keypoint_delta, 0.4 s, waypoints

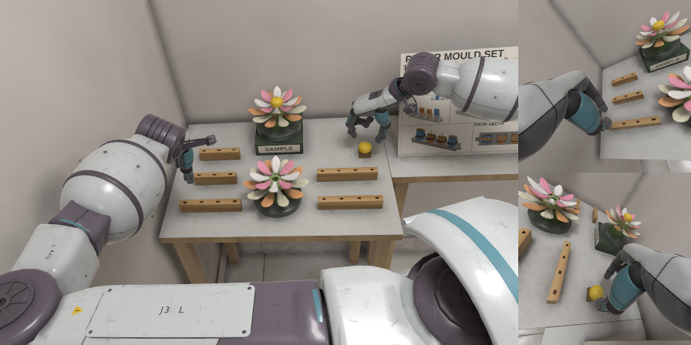R 224 850 928, 0 100 0, -90 0 43, 32, tips 21 22 153, 22 94 155, 9 55 93. L -266 757 740, 0 100 0, 25 0 -97, 5, tips 21 -40 153, 24 -76 155, 8 -55 93. Base. Camera 928, -8 72 69, 99 11 0

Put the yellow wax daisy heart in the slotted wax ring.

R499533500505501498497501503t500501500i500499500m500500500 L500500500500500504502500496t500500500i501501500m500501499 B500500500
